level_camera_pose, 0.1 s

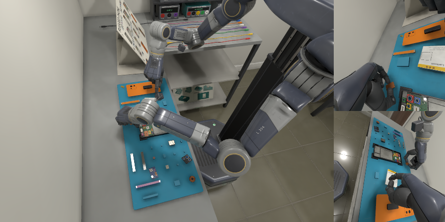R -10 643 619, 5 98 19, -26 19 -95, 0, tips 33 78 94, 29 110 121, 5 40 64, -10 37 59, -22 38 55. L -120 691 413, 0 100 0, 80 0 -60, 4, tips 17 -33 106, 19 -60 108, 7 -44 68, -10 -41 61, -22 -40 55. Base. Camera 1518, 4 82 57, 100 -5 0
R497661405505598519474519405000t500500500i500500500m500500500r500500500l500500500 L470673353500600500580500440004t500500500i500500500m500500500r500500500l500500500 B500500500

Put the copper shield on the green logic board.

Ri499500500m500499500l500500501 L473672352500600500588500452001t500499499i500503499m500500501
